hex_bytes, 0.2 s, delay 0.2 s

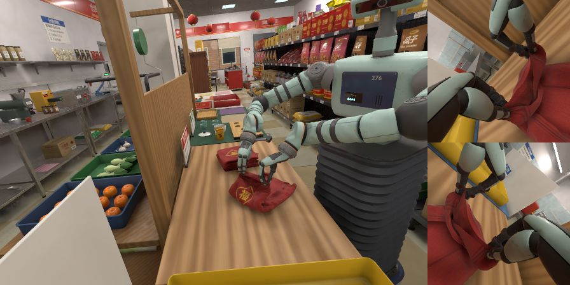R 72 409 693, -19 97 -14, -44 -21 -87, 0, tips 14 33 106, 20 44 106, 5 41 107. L 143 409 606, -18 97 -14, 96 20 19, 0, tips 12 -31 106, 17 -44 106, 4 -44 106. Base. Camera 1333, -4 37 93, 99 10 0

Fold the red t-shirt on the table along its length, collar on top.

802809805800800800FFF8008008008008008008008008007F87FD805800800800FFF8008008008008008008008008007807D9800
